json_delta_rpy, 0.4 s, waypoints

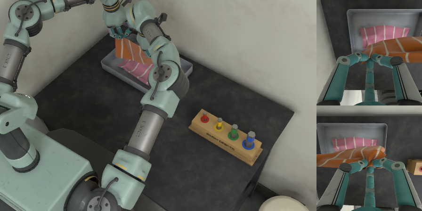R 641 35 192, 27 1 -96, -54 -83 -16, 6, tips 0 -12 147, 15 10 142, -1 3 146. L 655 204 193, 12 -1 -99, 42 -91 6, 5, tips 0 15 145, 12 -5 143, -3 1 144. Base. Camera -114 -519 1153, 47 35 -81, 54 -84 -5

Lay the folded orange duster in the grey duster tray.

{"right": {"position": {"x": 90.7, "y": -3.5, "z": -36.7}, "rotation": {"roll": 2.1, "pitch": -19.9, "yaw": -0.5}, "thumb": {"thumb_x": 0.0, "thumb_y": 17.0, "thumb_z": -9.1}, "index": {"index_x": -8.1, "index_y": -6.1, "index_z": -4.2}, "middle": {"middle_x": 18.5, "middle_y": -13.9, "middle_z": -15.0}}, "left": {"position": {"x": 90.9, "y": -2.5, "z": -35.4}, "rotation": {"roll": -1.7, "pitch": -19.7, "yaw": 0.6}, "grip": 0.00, "thumb": {"thumb_x": 0.0, "thumb_y": -11.9, "thumb_z": -6.0}, "index": {"index_x": -12.1, "index_y": 4.9, "index_z": -6.5}, "middle": {"middle_x": 15.0, "middle_y": 7.0, "middle_z": -10.0}}, "base": {"forward": -0.1, "left": 0.0, "turn_left": 0.0}}
